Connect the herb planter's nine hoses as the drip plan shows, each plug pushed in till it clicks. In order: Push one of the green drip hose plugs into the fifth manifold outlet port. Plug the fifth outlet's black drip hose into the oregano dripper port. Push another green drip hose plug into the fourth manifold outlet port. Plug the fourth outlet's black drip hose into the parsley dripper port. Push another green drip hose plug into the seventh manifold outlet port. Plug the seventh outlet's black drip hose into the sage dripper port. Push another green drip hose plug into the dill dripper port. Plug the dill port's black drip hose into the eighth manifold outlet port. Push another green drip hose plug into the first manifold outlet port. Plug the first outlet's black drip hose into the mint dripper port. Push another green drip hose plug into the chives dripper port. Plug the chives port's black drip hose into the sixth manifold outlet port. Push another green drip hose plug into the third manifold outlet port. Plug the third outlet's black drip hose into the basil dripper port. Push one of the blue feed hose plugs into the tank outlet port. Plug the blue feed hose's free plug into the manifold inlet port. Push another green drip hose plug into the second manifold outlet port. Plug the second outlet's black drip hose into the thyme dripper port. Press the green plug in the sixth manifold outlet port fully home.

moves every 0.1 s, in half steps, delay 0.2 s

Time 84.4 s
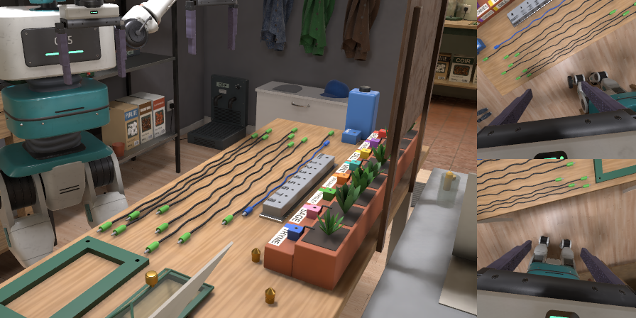C522 R414571543500600500422500438128e358517494 L483562600500600500422500437128e463509671

hold
B500500503
B500500510
B500500520
B500500530
L500500503 B500500539
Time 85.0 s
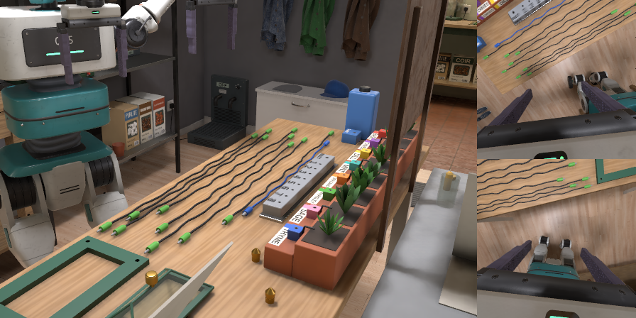C522 R415571544500600500423500436128e359517494 L483562603500600500423500436128e462509673

R502500501 B500500548
B500500556
B500500563
B500500568
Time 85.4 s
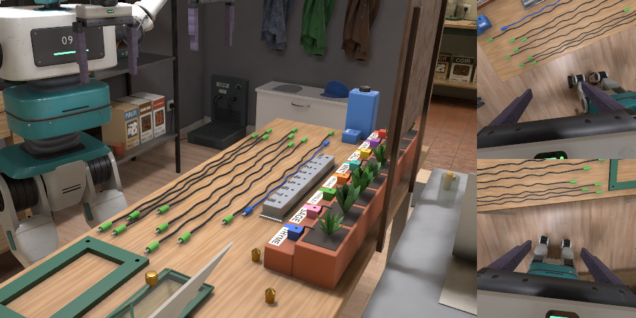C522 R422571551500600500432500427128e372517495 L482562618500600500432500426128e453509684

L499500502 B500500572
B500500576
B500500578
B500500579
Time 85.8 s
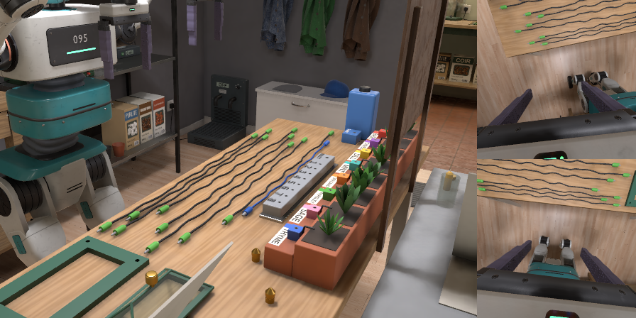C522 R431571565500600500449500414128e393517499 L475562643500600500449500414128e434509700

B500500578
B500500576
B500500573
B500500569
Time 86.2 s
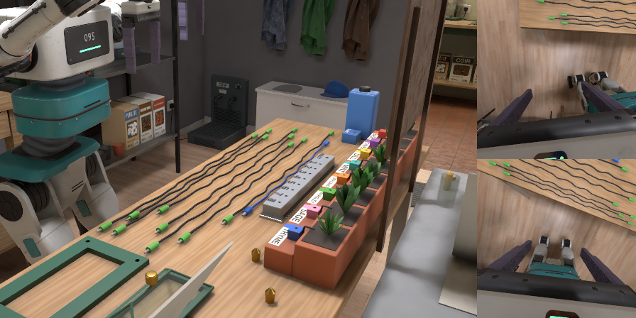C522 R438571582500600500471500404128e417517509 L461562669500600500472500404128e408509714

B500500564
B500500557
B500500549
L501500498 B500500540
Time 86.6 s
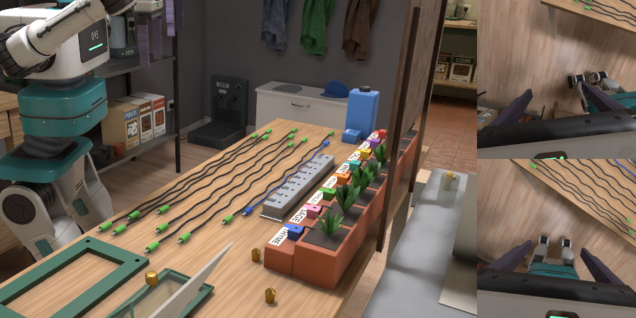C522 R440571599500600500494500400128e438517525 L443562689500600500494500400128e377509722

B500500532
B500500522
B500500512
R500500497 L501500498 B503500504
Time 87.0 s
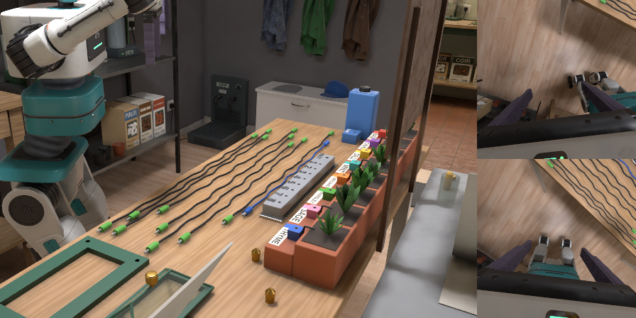C522 R440571606500600500503500400128e444517532 L434562696500600500504500400128e367509722

B513500500
B527500499
B541500500
B551500500
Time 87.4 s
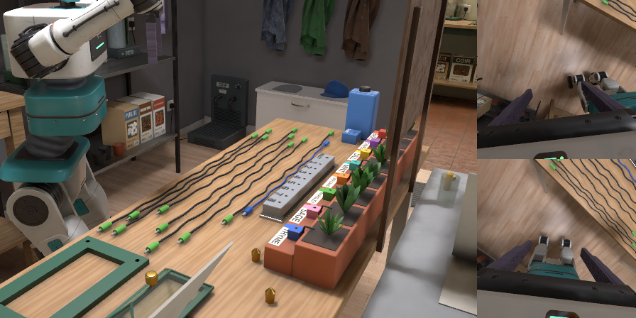C522 R442570607500600500505500400128e448517534 L436561697501600500505500400128e366509722

B557500500
B558500500
B554500500
B545500500
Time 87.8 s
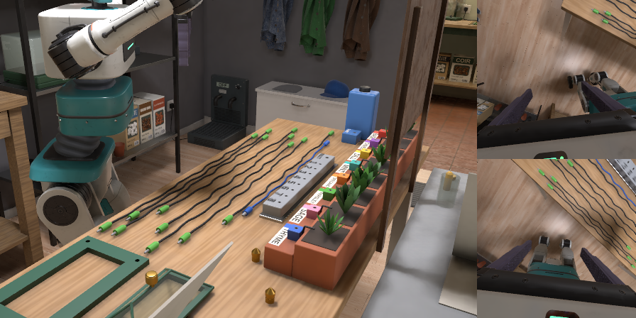C522 R466571608500600500504500400128e469517534 L460562698500600500505500400128e387509723

L497498500 B533500500
B519500500
B506500498
B499500489
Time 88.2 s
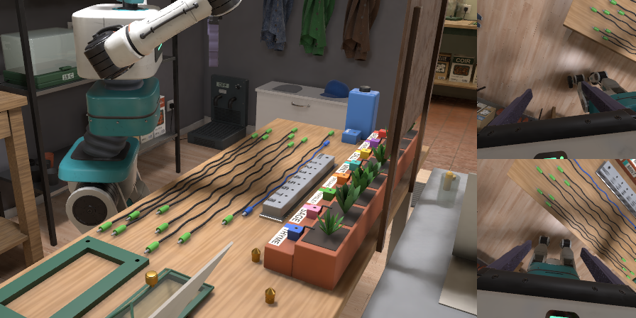C522 R485571609500600500504500400128e491517535 L479562699500600500505500400128e410509724

B498500474
L502500497 B500500459
B501500448
B501500439
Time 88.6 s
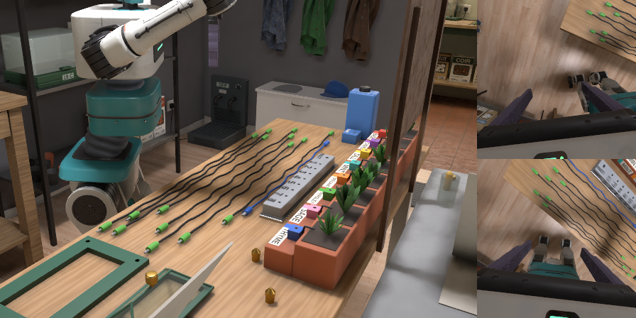C522 R484571605500600500499500400128e488517532 L483562695500600500499500400128e414509724

R498500499 L500500500 B501500432
B500500429
R501500498 B500500430
B500500434
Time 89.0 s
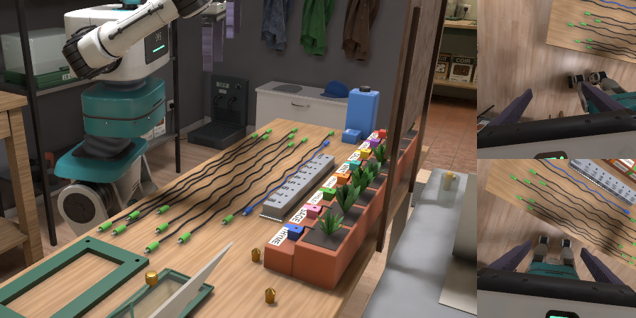C522 R484571590500600500480500402128e474517519 L500562679500600500480500402128e436509721

B500500441
B500500450
B500500463
L499500502 B500500477
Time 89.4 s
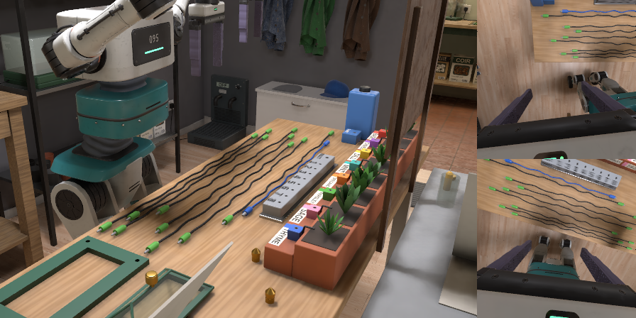C522 R480571576500600500461500408128e456517507 L514562659500600500461500408128e460509713

R500500503
L499500504
hold
L500500500
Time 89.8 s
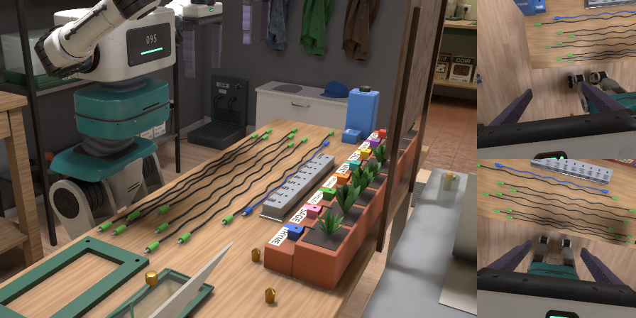C522 R479571572500600500456500410128e449517504 L517562653500600500456500410128e468509709

hold
hold
hold
hold
hold
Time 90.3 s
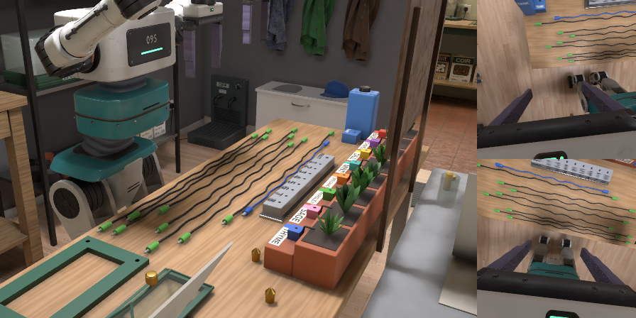C522 R479571572500600500456500410128e449517504 L516562654500600500456500410128e468509709

L502502504497500500500
L504504508
L504506514494502501500
L506508515492504501500e495522519
L508512516490504500500e494526521
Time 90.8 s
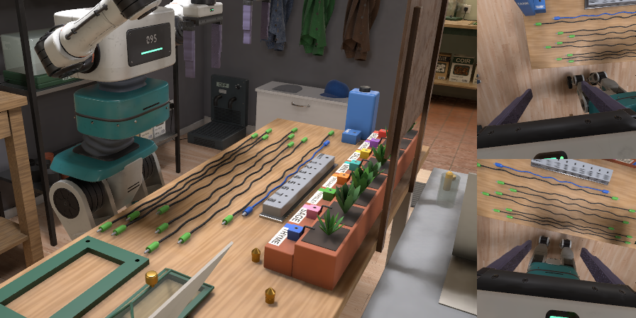C522 R479571572500600500456500410128e449517504 L517562654500600499456499410128e468510710

L509516517490506500500e495534522
L509522517489508501500e499542524
L510526516486508502500e503548525
L510528513486512502500
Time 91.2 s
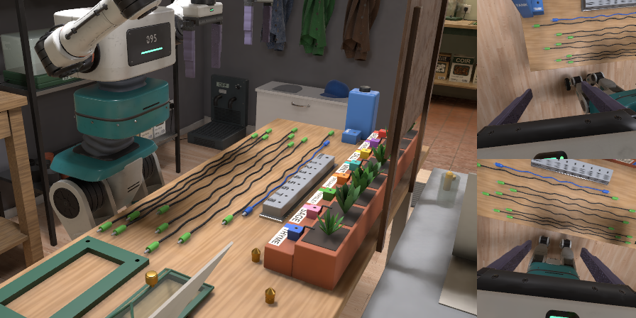C522 R479571572500600500456500410128e449517504 L518565658499600491453492412128e467517715

L511534509486516502500
L513538500484518500500e518562516
L513542490484522500500e523566513
L514544483484526500500e531568506
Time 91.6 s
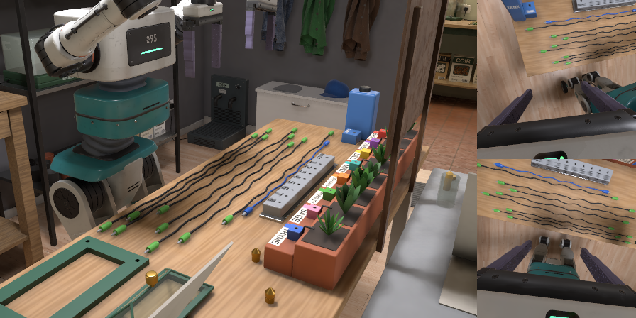C522 R479571572500600500456500410128e449517504 L521571661497598480445481418128e468529720

L514544473486530499500e538568500
L514544460487534497500e549564490
L514542450488538496500e555556482
L513538441489542494500e559554473
